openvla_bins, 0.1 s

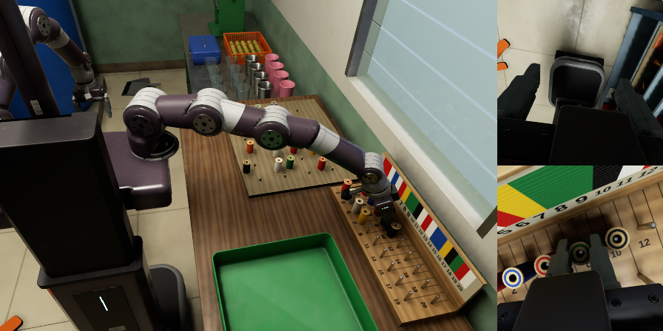R 414 150 1027, 46 64 62, 2 69 -73, 25. L -599 -199 1352, -5 73 68, 97 -12 19, 94. Base. Camera 862, 5 -73 -68

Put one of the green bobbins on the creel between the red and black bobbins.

128 128 128 128 128 128 95 128 128 128 128 128 128 255 128 128 128
